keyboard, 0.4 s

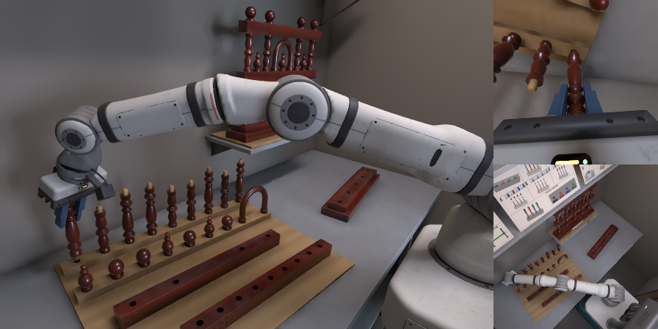R -357 359 571, -35 92 17, -46 -1 -89, 24. Base. Camera 494, 2 36 93, 100 -6 0

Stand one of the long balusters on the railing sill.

> d2 r76 w1 x24
